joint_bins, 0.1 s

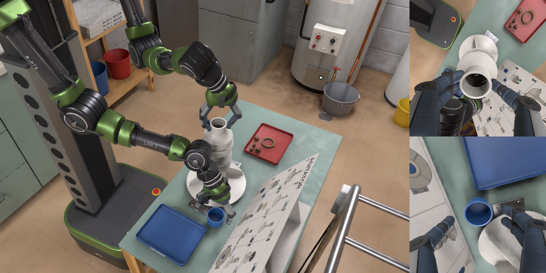R joints -10 16 64 -23 -46 -142, 617 -159 811, 0 0 -100, -96 28 0, 84, tips 0 -51 146, 12 50 147, -12 50 147. L joints -32 21 98 -31 -93 -133, 559 -11 1047, -2 -1 -100, 92 40 -2, 41, tips 0 28 144, 12 -31 146, -12 -31 146. Torso joints 736. Base. Camera 814 -680 1722, -29 64 -71, 91 41 0

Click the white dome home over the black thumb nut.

128 128 128 128 128 128 171 128 128 128 128 128 128 128 128 128 128 127 127 128 129 129 54 128 128 128 128 128 128 128 128 128 128 128 128 128
